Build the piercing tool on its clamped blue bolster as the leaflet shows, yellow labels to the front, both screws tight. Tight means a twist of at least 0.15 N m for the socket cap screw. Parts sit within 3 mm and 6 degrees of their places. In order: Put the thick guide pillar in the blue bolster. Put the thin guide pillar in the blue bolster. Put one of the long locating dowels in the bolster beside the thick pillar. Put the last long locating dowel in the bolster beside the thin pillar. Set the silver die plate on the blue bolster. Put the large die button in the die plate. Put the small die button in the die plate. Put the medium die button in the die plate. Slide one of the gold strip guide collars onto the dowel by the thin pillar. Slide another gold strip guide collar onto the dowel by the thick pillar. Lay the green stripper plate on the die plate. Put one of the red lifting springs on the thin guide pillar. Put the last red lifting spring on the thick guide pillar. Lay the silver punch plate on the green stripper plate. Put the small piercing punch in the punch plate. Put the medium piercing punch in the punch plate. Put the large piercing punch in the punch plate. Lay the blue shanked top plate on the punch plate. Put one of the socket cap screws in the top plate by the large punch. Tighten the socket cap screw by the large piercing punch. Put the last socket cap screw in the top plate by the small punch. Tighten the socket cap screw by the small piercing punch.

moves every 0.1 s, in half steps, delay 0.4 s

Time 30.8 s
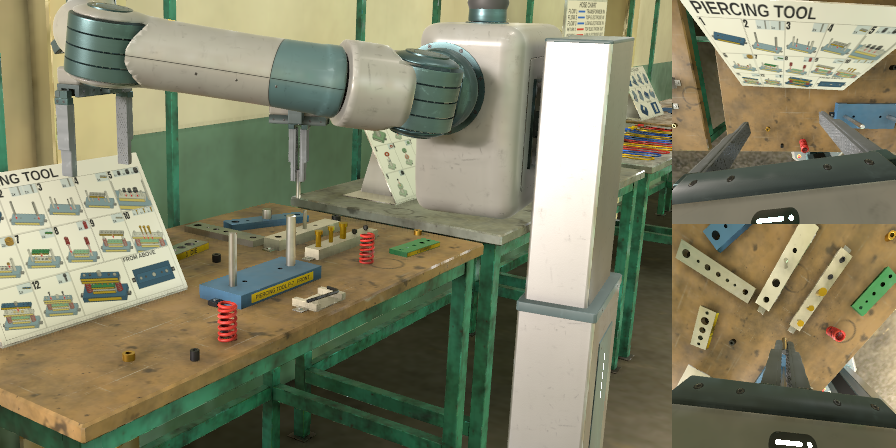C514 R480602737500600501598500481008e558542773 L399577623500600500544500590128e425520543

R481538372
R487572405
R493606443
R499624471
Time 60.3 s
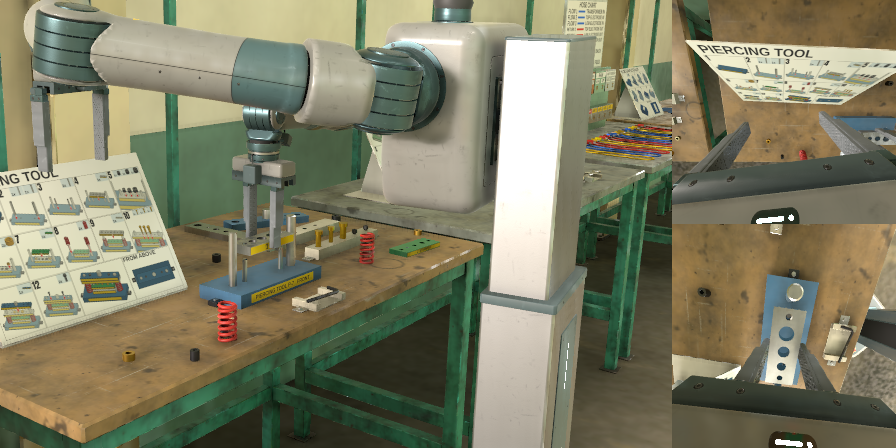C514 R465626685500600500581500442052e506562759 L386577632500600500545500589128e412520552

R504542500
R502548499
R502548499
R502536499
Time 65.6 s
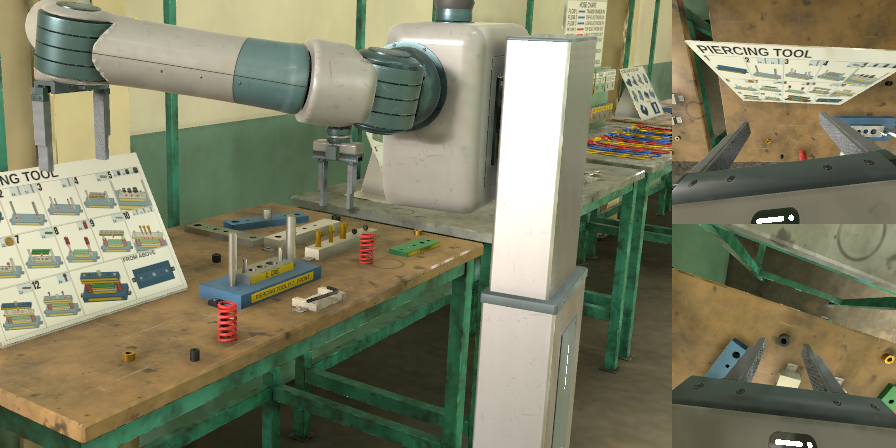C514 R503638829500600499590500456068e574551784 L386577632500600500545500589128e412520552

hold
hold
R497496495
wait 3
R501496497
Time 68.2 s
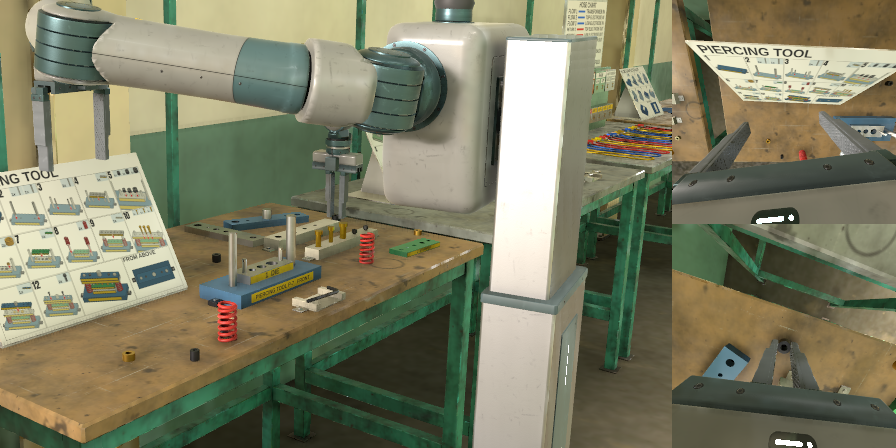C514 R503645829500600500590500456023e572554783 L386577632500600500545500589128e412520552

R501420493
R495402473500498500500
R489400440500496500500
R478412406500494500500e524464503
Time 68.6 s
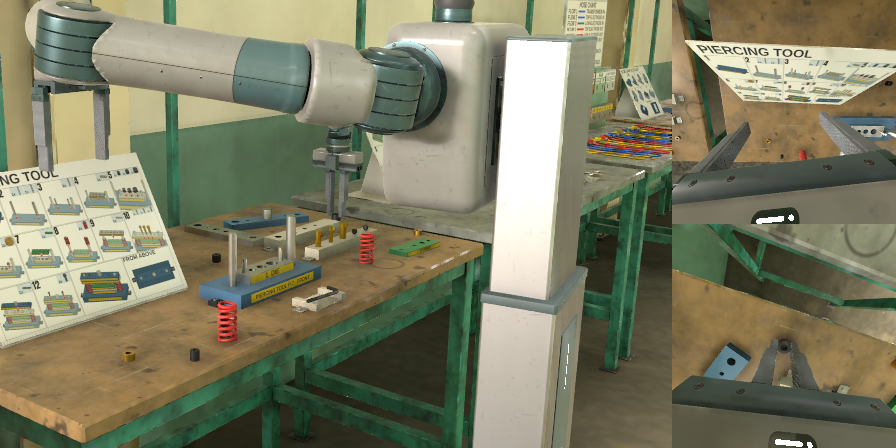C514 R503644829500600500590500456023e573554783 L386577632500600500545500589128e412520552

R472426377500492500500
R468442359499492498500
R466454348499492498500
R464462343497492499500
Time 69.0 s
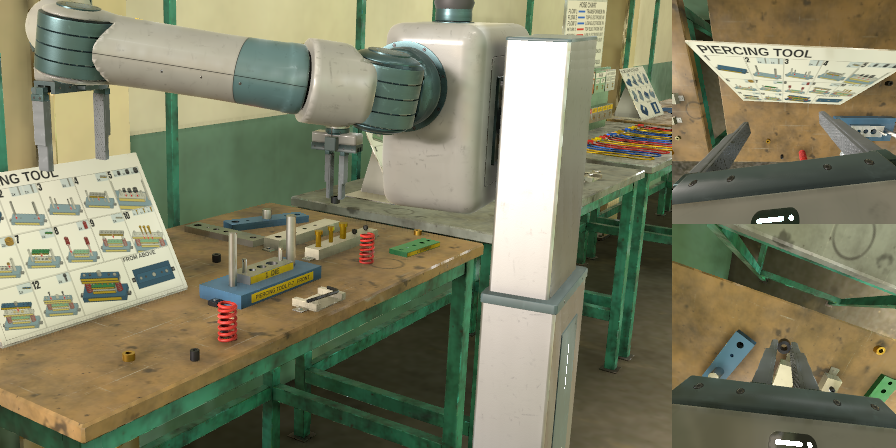C514 R502630824500600500591500458023e576549784 L386577632500600500545500589128e412520552

R465466340497492499500
R465468340498492501500
R465468340498492501500
R463468341498492501500e440498502
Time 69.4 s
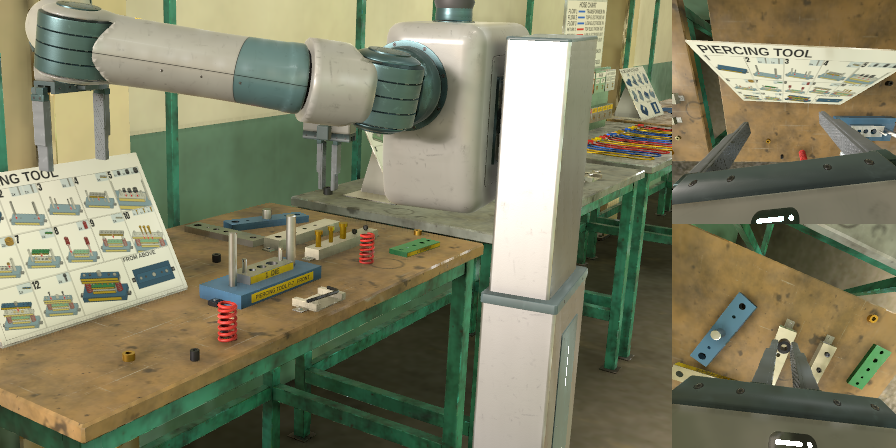C514 R497621802500600501592500461023e580545784 L386577632500600500545500589128e412520552

R462468340497490499500e428502501
R463468341497490499500e416500499
R463468341497492499500
R464468343497492499500
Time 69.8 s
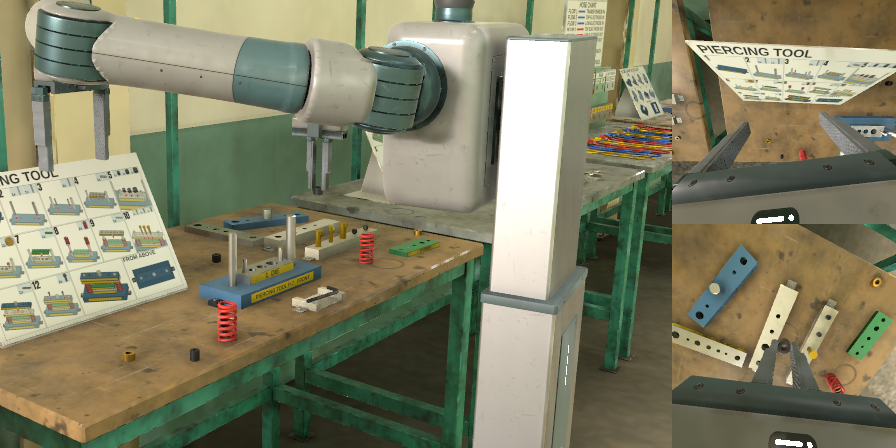C514 R491616778500600501594501465023e577545785 L386577632500600500545500589128e412520552

R465468342499492498500
R465468342500492500500
R464468343500492500500
R464474343498490501500
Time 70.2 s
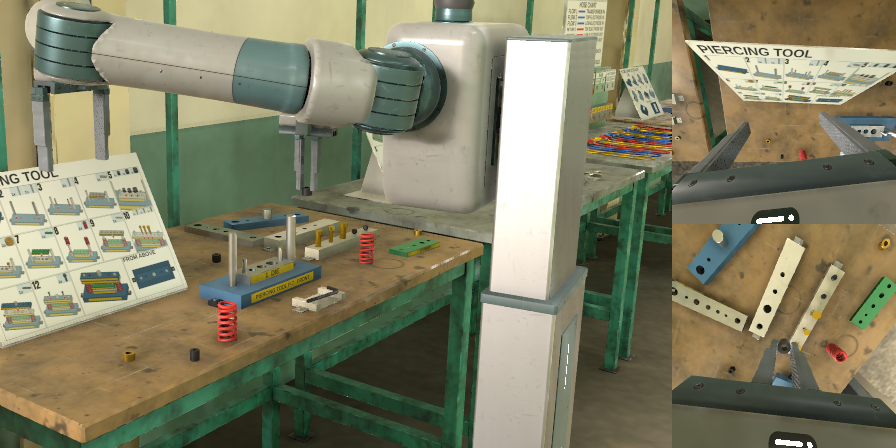C514 R484611753500600500595500470023e565545785 L386577632500600500545500589128e412520552

R464482343498490501500e358504452
R465496342498490501500
R466512344500492500500
R470540360500492500500
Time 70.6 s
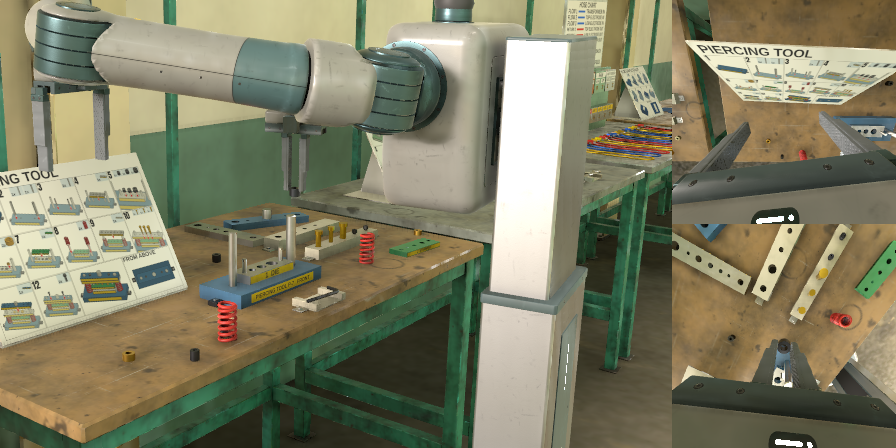C514 R478606728500600500597500474023e547546782 L386577632500600500545500589128e412520552

R476572384
R483590419498496501500
R491590453
R498572479
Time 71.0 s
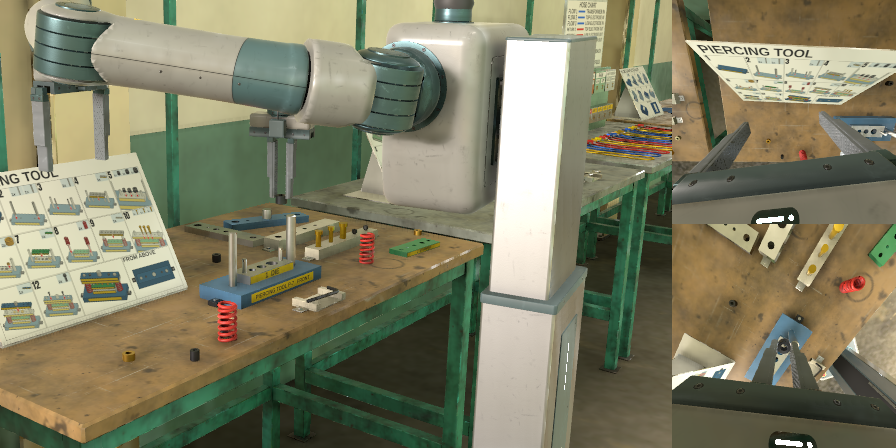C514 R472606704500600500598500479023e524547773 L386577632500600500545500589128e412520552

R501548493
R502528499
R502512499
hold
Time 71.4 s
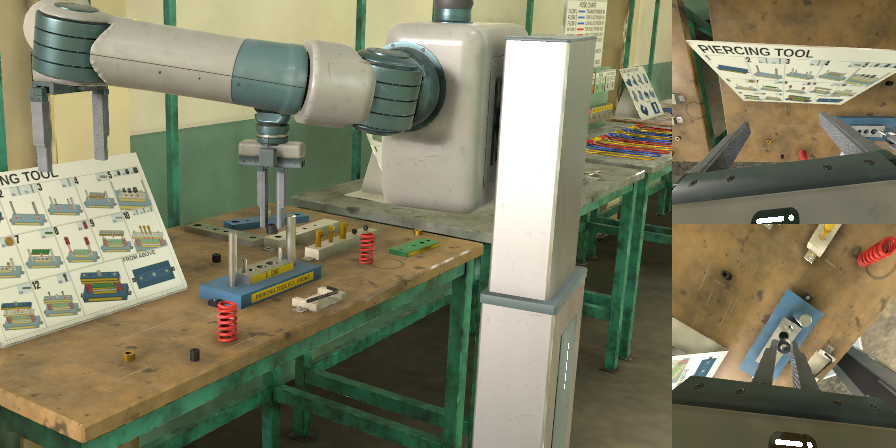C514 R469620691501600500598500481023e511557764 L386577632500600500545500589128e412520552

hold
hold
hold
hold
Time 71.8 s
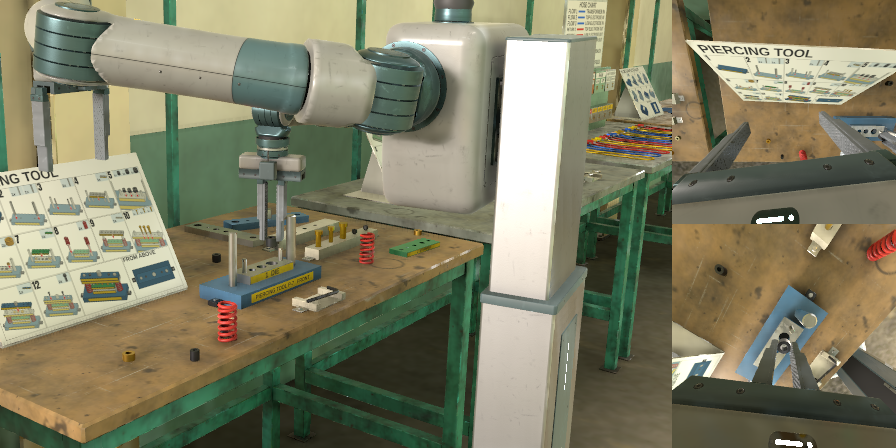C514 R469625690500600500598500482023e512561763 L386577632500600500545500589128e412520552

R503498501
R504500503
hold
hold
R503498501
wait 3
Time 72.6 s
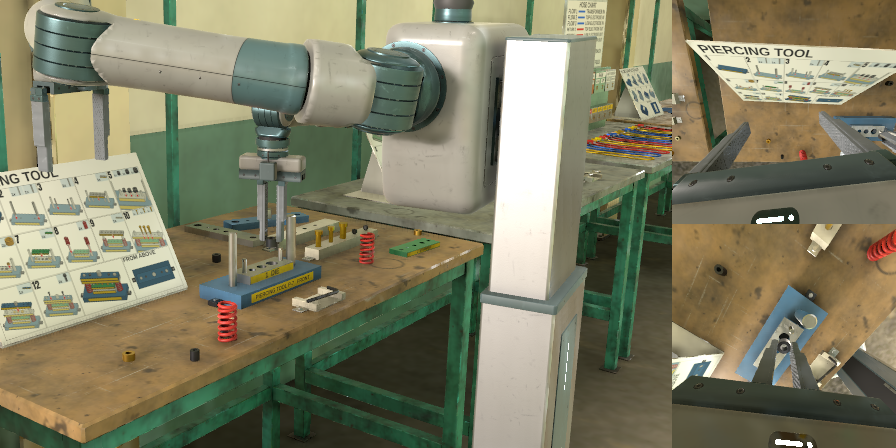C514 R469625691500600500598500482023e512561764 L386577632500600500545500589128e412520552

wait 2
R503508501
R503520501
R503534501
R502542499
R502540499
R504534498
R502526499
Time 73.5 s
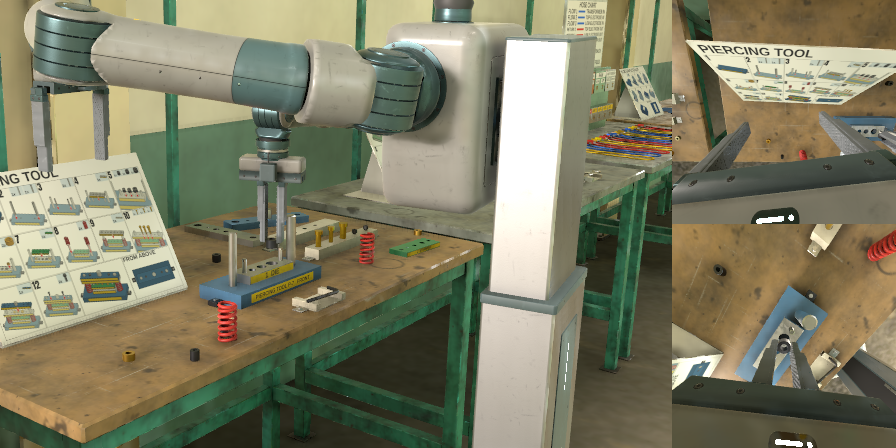C514 R469626691500600500598500482023e512562764 L386577632500600500545500589128e412520552

R502524499
R503520501
R503514501
R503508501
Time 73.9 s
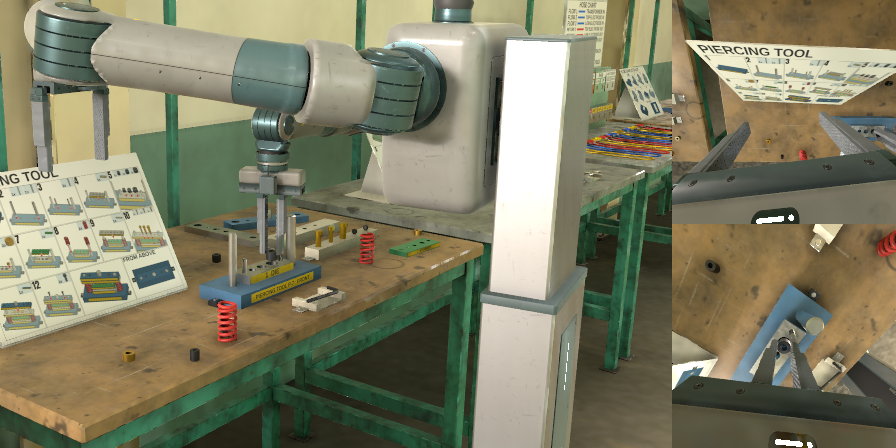C514 R469632691500600500598500482023e513566763 L386577632500600500545500589128e412520552

hold
hold
hold
R502498499500500500518
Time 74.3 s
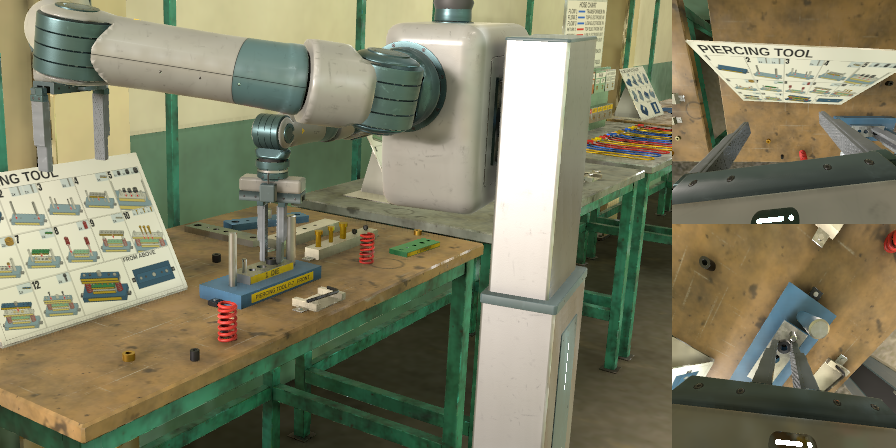C514 R469636691500600500598500482023e514568763 L386577632500600500545500589128e412520552

hold
hold
hold
R503496501
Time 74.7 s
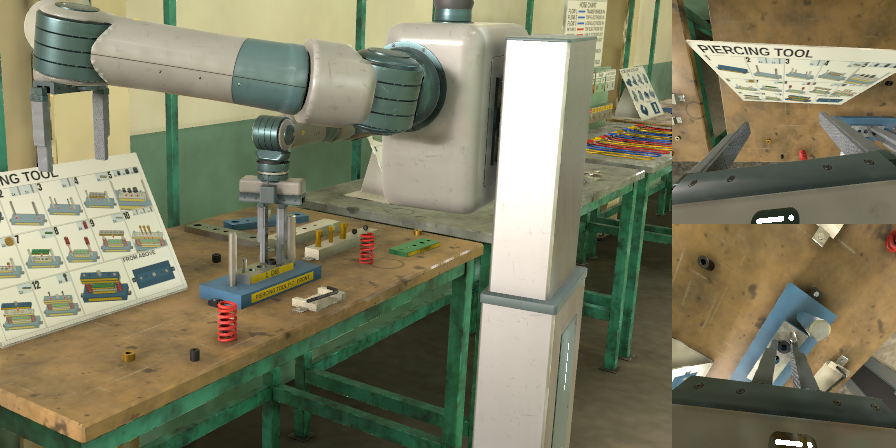C514 R469637691500600500598500482023e514568763 L386577632500600500545500589128e412520552

R503486501
R503470501
R502438499e488460506
R500408500e484442508
R502384499e480426508
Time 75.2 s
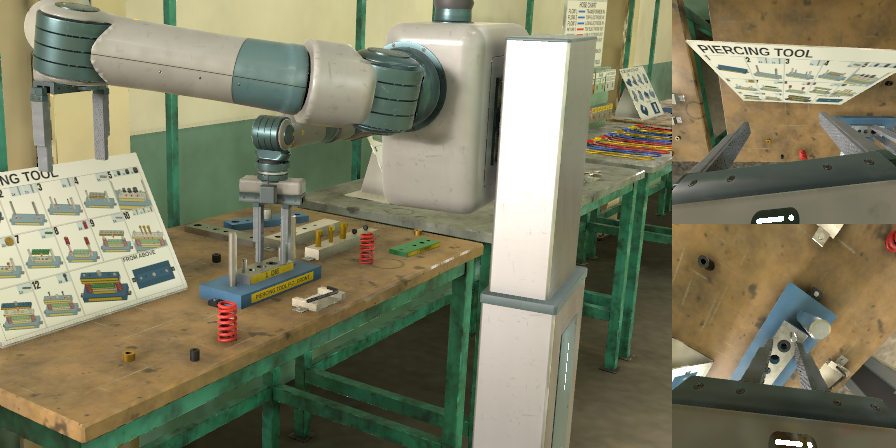C514 R469637691500600500598500482041e514568763 L386577632500600500545500589128e412520552

R502376499
R502392499
R504414500
R504448500
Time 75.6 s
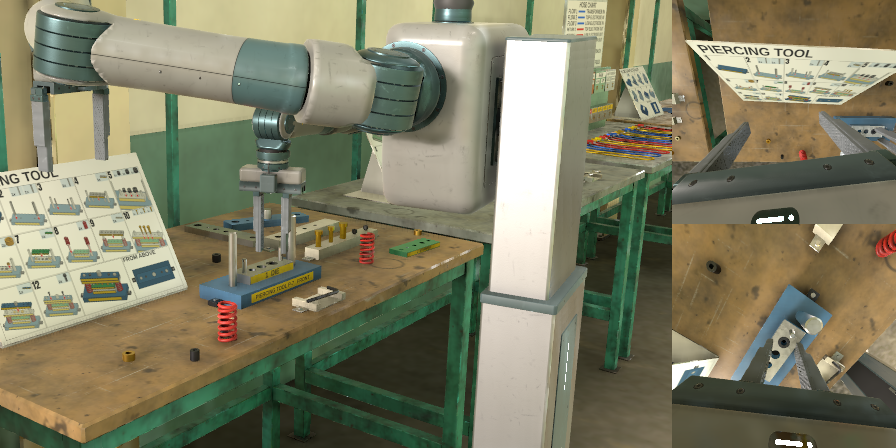C514 R469629691500600500598500481041e513563763 L386577632500600500545500589128e412520552

R503472501
hold
hold
hold
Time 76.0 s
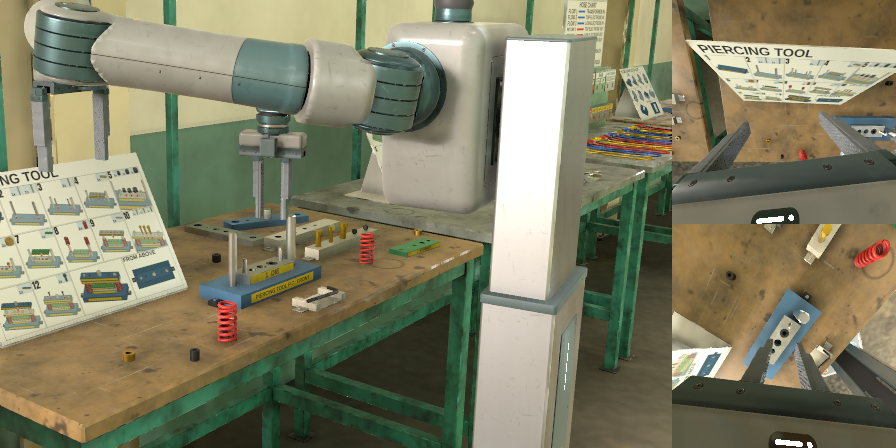C514 R469611691500600500598500481041e510552765 L386577632500600500545500589128e412520552

hold
B498496500
B491485500
B483472499
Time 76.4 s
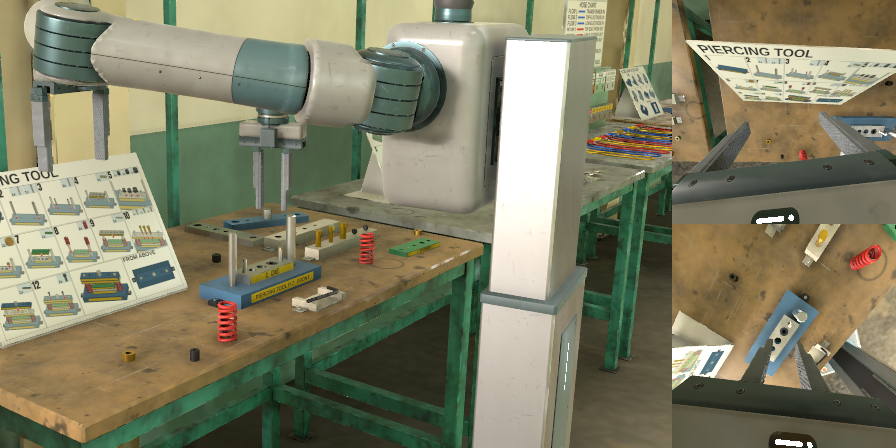C514 R469608691500600500598500482041e510550765 L386577632500600500545500589128e412520552

B478463499
B478462498
B482470498
B490484499
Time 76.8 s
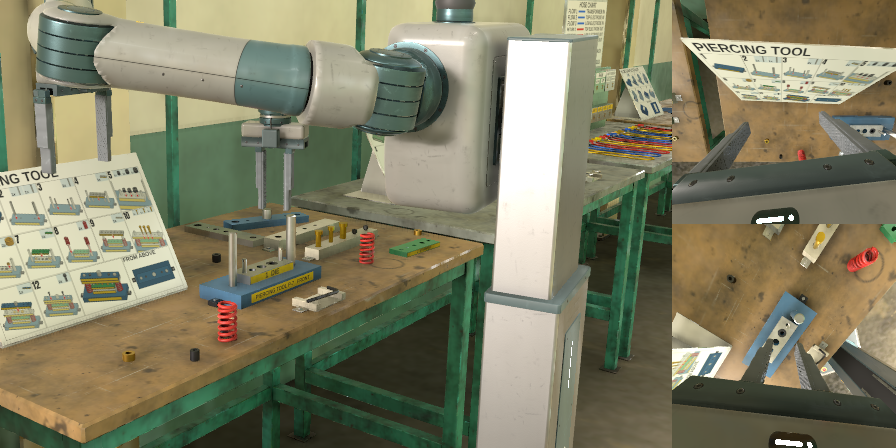C514 R472608693501600500598499482041e512550766 L388578633501600500545499589128e415520553

hold
R489500488
hold
hold
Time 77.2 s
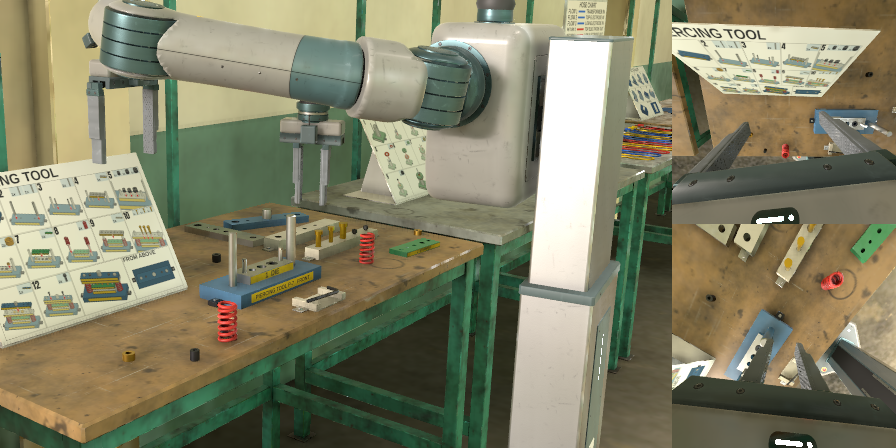C514 R489608704499600499598501481041e528550776 L406576646499600500545501589128e429520563

hold
hold
hold
hold
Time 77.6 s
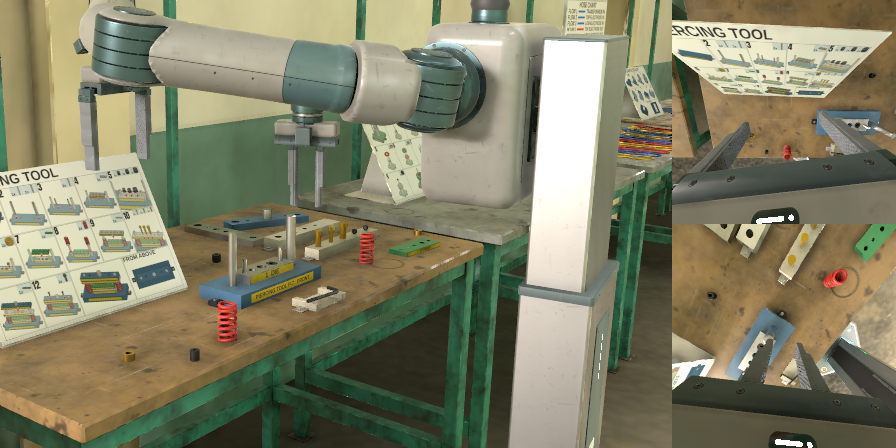C514 R486608702501600500598499481041e528550776 L403578643501600500545499589128e430520564

hold
hold
hold
R506496512 L510506493500502500460
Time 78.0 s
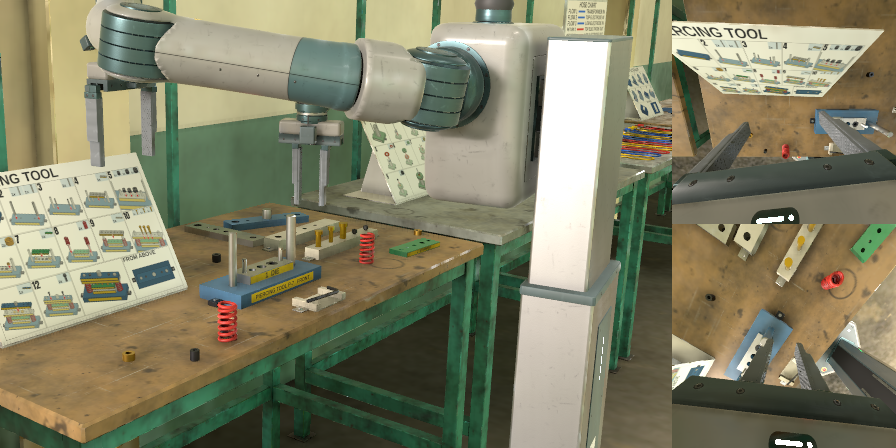C514 R488608703500600500598500481041e529550776 L405577645500600500545500589128e430520564

R509492531 L516518483500504500460
R516484561 L530540462500510500460
R523476592 L543560444500514500460
R530468619 L556578426500520500460
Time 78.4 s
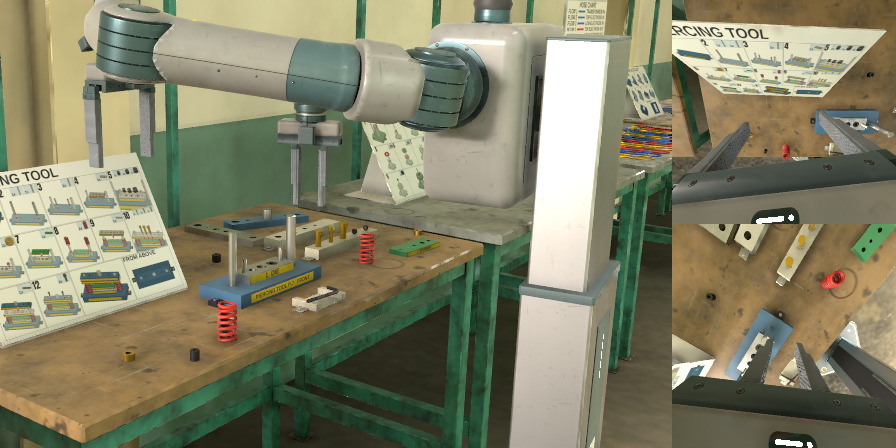C514 R488608703500600500598500481041e529550776 L404577644500600500545500589128e430520564

R535464637 L564588415500522500487
R536464648 L568594409500524500500
R537464650 L569598408500524500500e533548404
R536464648 L569600408500524500500e537544406
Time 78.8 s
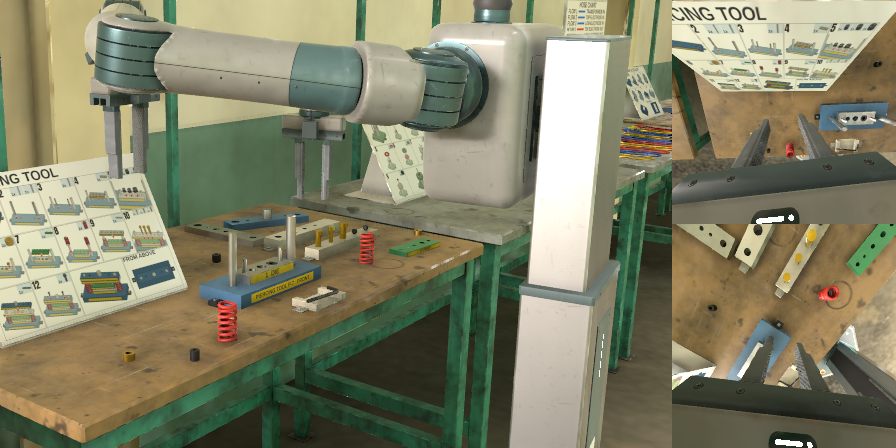C514 R490606713500600500598500481041e536549781 L409584638500600500550500587043e431523558

R535464642 L571600407499524498500e542542411
R530470622 L571600407499524498500e545542413
R524474598 L569598408499524498500e549542416
R518482570 L568598406500524500500e553536416
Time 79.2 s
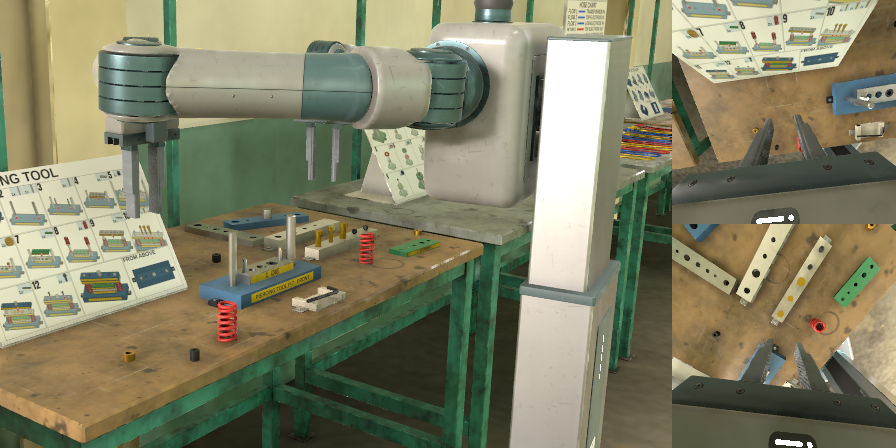C514 R495600736500600499598500481041e556545791 L419599624500600500561500579040e435531542

R513486547 L568598406500524500500
R509492531 L568596409500522500500
R506492520 L564590415500522500500
L554576427500518500500
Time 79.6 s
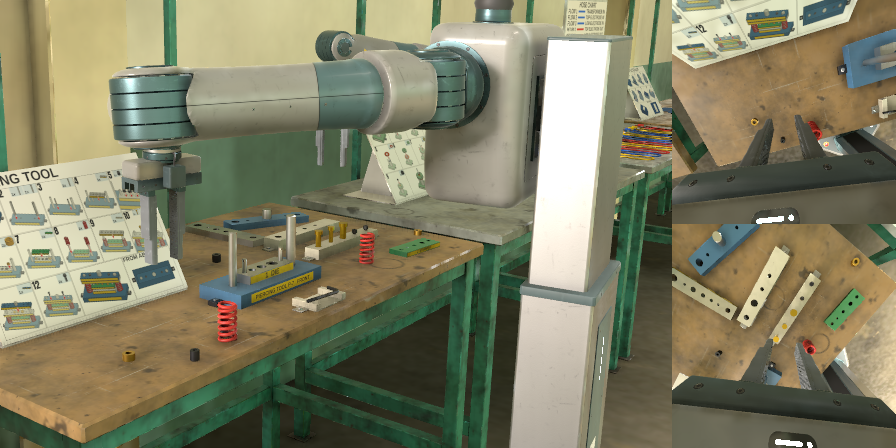C514 R500596755500600499598500481041e573541795 L430615609500600500571500571040e443537528

L545558443500514500500
L530538462500510500500
L519524476
hold
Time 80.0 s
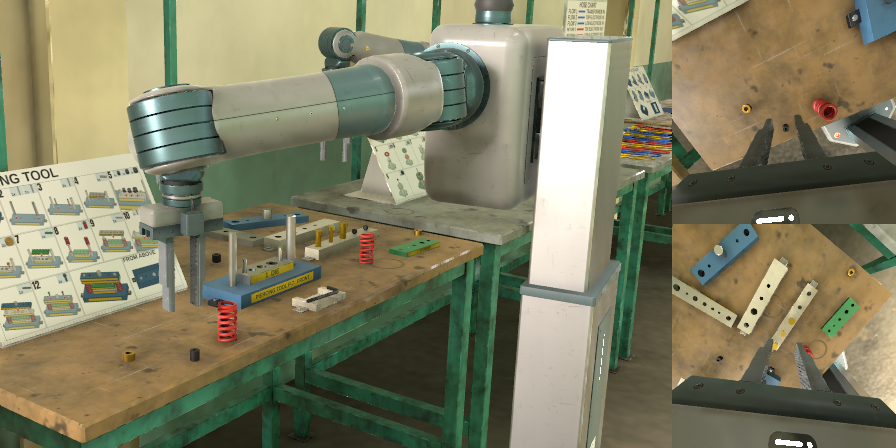C514 R501594760500600499598500481041e577540796 L440631595500600500579500561040e452543515

hold
hold
hold
hold
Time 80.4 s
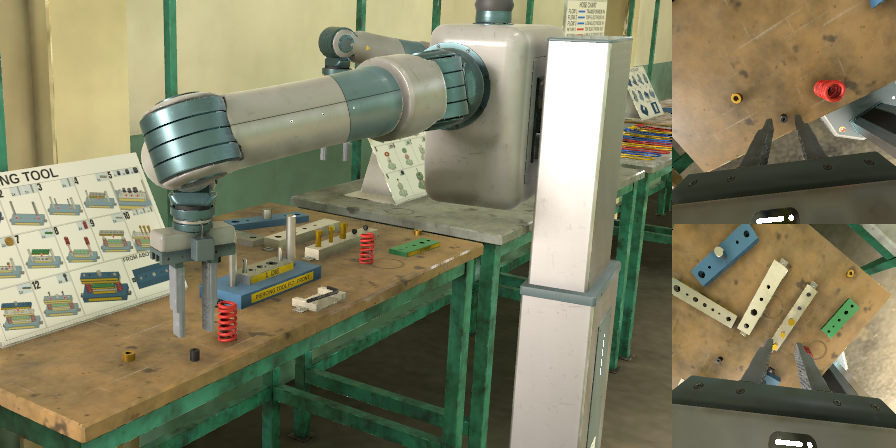C514 R501594761500600500598500481041e577540796 L444637589500600500582500557040e457545509

hold
hold
L502496499
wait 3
L504510498
L504522498
L504534498
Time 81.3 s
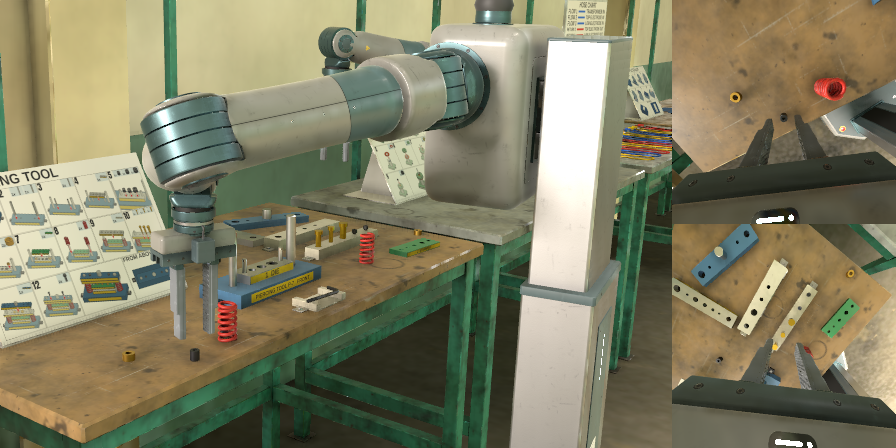C514 R501594761500600500598500481041e577540796 L445638589500600500582500557040e458545509

L502538499
L502532499
L504524498
L502512499
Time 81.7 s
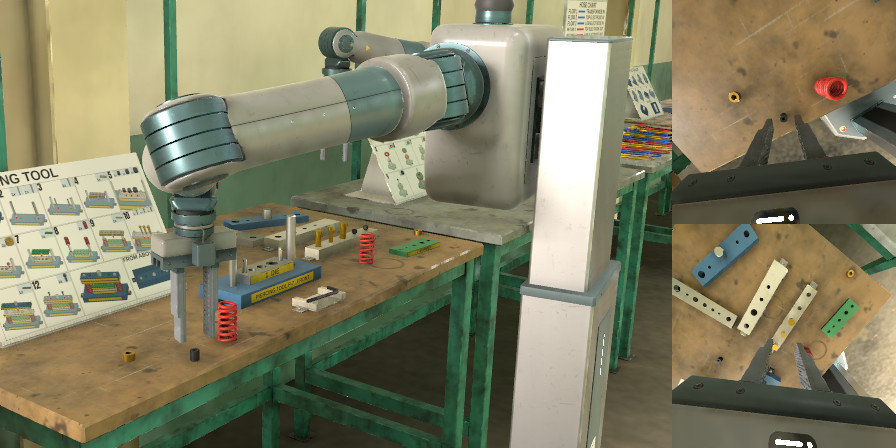C514 R501594761500600500598500481041e577540796 L445640588500600500582500557040e458545509

hold
hold
hold
L502498499500500500460
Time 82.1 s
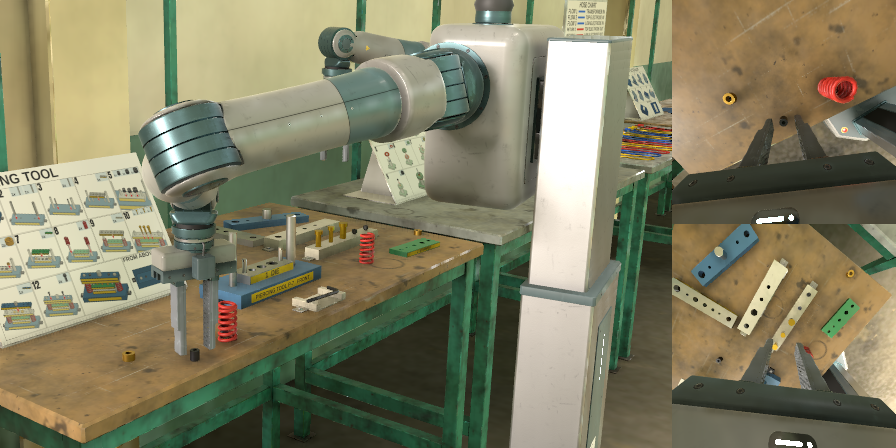C514 R501594761500600500598500481041e577540796 L445645588500600500582500557040e457547510

hold
hold
hold
L502496499
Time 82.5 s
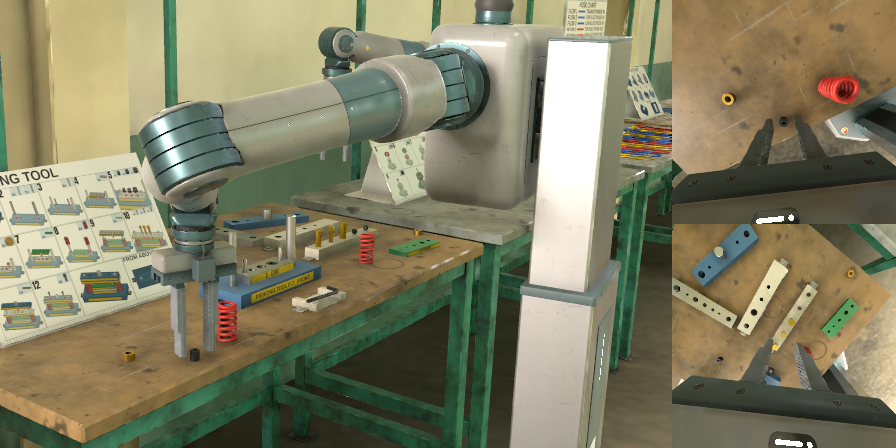C514 R501594761500600500598500481041e577540796 L445645588500600500582500557037e457548510

L502484499
L503464501
L502428504500502500500
L504396512500504500500e500462496
L508380541500510500500
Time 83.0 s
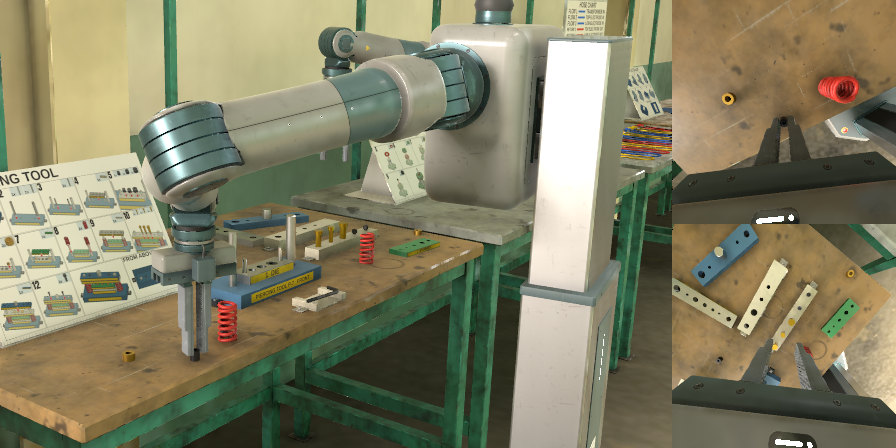C514 R501594761500600500598500481041e577540796 L445645588500600500582500557014e457548510

L514382571500518500500
R503500501 L520398604499526498500
L525416627499532498500
L526434642499536498500e403478638
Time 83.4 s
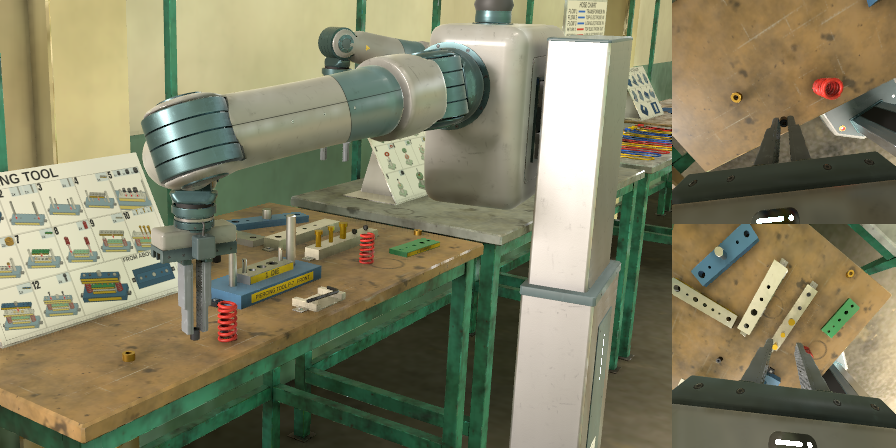C514 R501594761500600500598500481041e577540796 L445634589500600500583500556014e458545508

L529446647500538500500
L530452649500538500500
L531456651500538500500
L530460653500538500500
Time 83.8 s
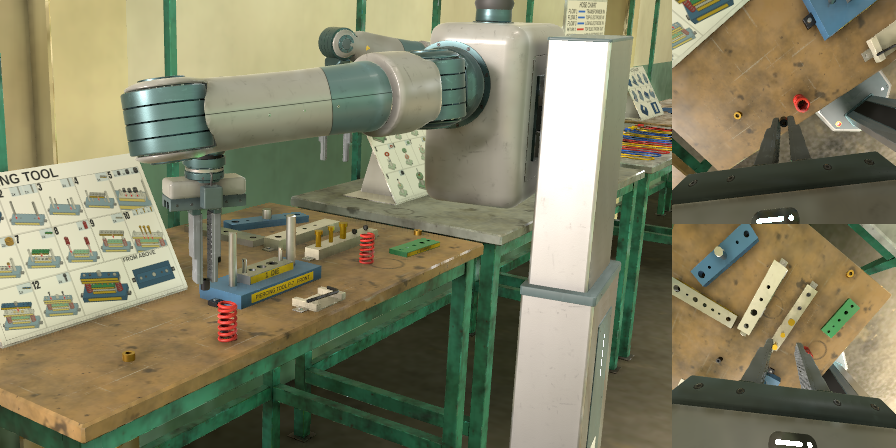C514 R501594761500600500598500481041e577540796 L448618606500600500590500543014e449540519

L530464653503538501500
L530470653503538501500
L530478653503540501500e477488669
L530492653502540499500e486496669
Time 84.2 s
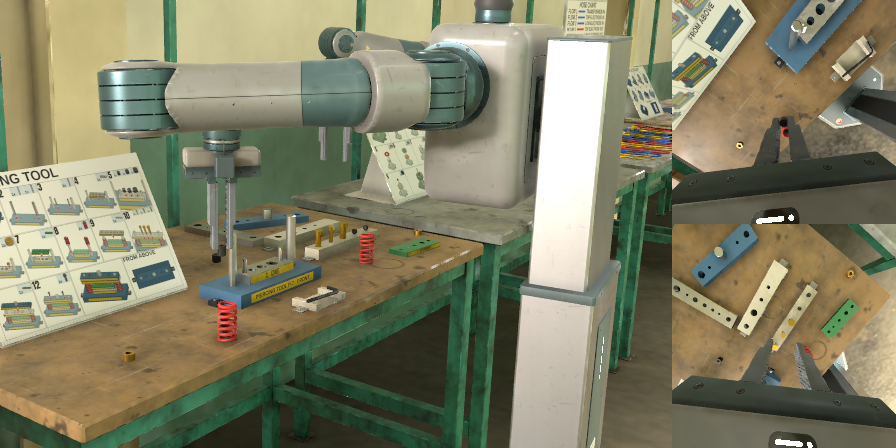C514 R501594761500600500598500481041e577540796 L452611629500600499597500524014e435537544

L528510650502538499500e499504663
L525546631503534501500
L521576606503528501500
L514590567
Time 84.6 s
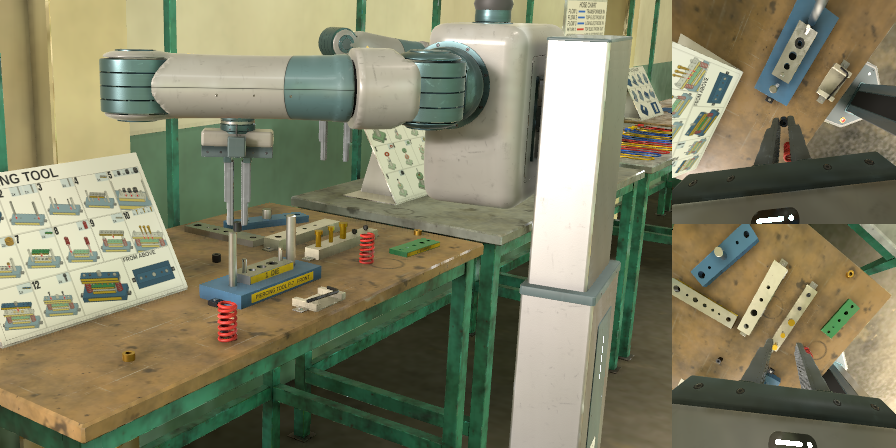C514 R501594761500600500598500481041e577540796 L456606654500600499600500502014e428535571

L507586535
L501566511
L500544500
hold
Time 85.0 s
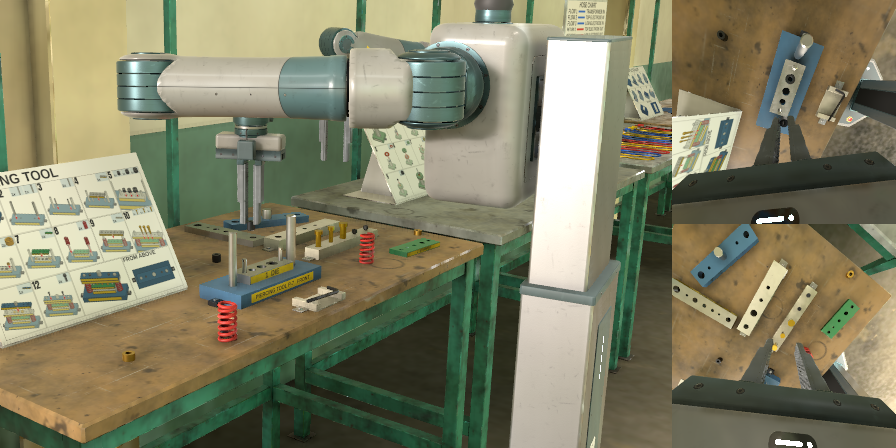C514 R501595761500600500598500481041e577540796 L460614675500600499599499484014e428537595

hold
L501502497
hold
hold
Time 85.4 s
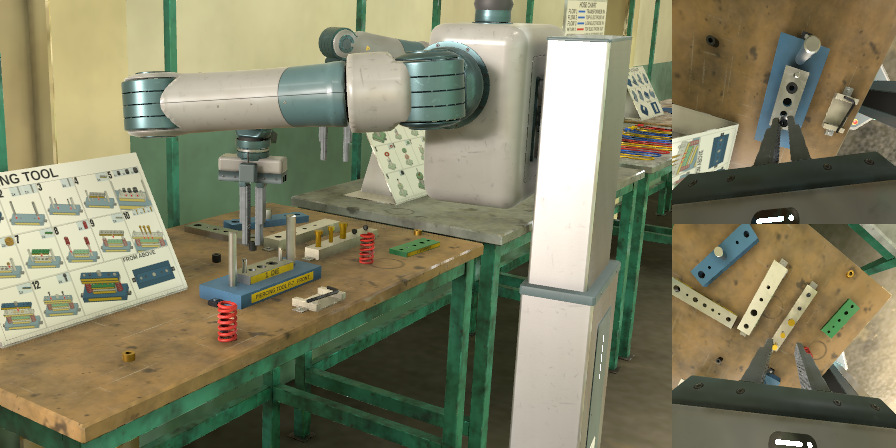C514 R501594761500600500598500481041e577540796 L460624678500600500598500482014e429545600

hold
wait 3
L502498495
hold
hold
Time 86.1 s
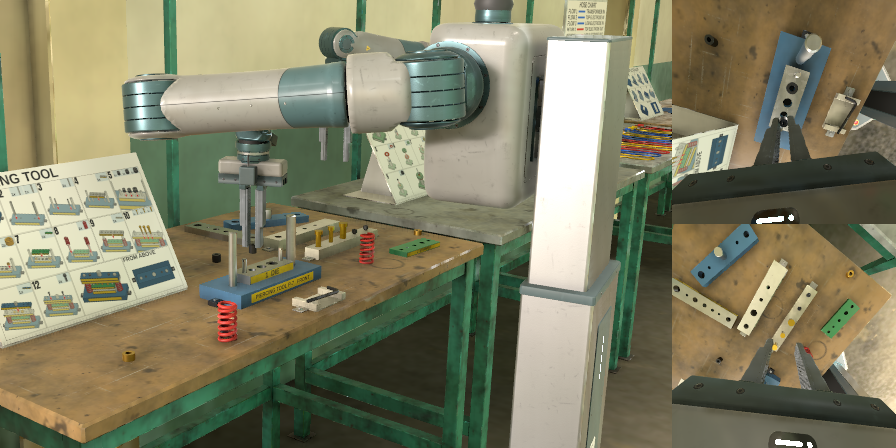C514 R501595761500600500598500481041e577540796 L460625678500600500598500482014e430546600

L501498497
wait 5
L501508497
L501520497
L499534498
L499542498
L499540498
